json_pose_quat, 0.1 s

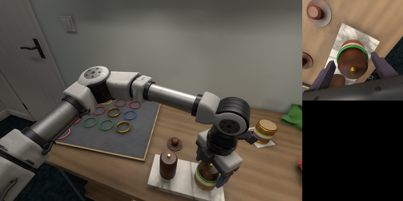R 563 -411 93, 0 0 -100, -72 -69 0, 79. Base. Camera 285 -335 538, 75 29 -60, 34 -94 -2
{"arm": {"position": [0.563, -0.411, 0.093], "rotation": [0.002, -0.920, 0.393, 0.000], "gripper": 0.079}, "base": [0.000, 0.000, 0.000]}

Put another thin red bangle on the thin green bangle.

{"arm": {"position": [0.569, -0.403, 0.127], "rotation": [0.002, -0.920, 0.392, -0.001]}}
